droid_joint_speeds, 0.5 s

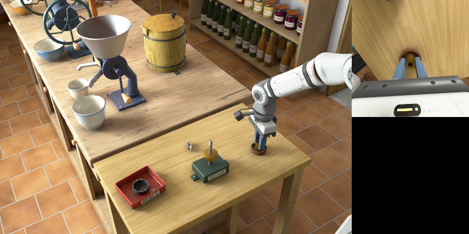R joints 11 20 113 0 47 -72, 518 -88 34, 0 0 -100, 88 -48 0, 23. Torso joints 428. Camera 14 772 946, 57 -53 -63, -70 -71 -4

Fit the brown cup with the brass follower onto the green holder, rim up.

[0.00, 0.00, 0.00, 0.00, 0.00, 0.00, 0.40, 0.000]
